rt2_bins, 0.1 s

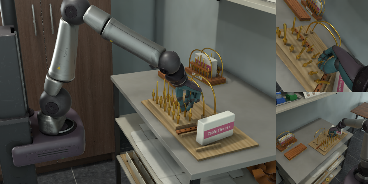R 517 -143 68, 0 0 -100, 92 39 0, 4, tips 16 37 124, 24 57 125, 6 55 125, -10 40 62, -21 39 56. Base. Camera -50 -1226 668, 30 86 -41, 94 -33 0

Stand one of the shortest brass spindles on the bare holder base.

0 128 128 146 128 128 128 255 128 127 128 128 129 128 128 129 129 128 128 127 128 128 127 128 128 128
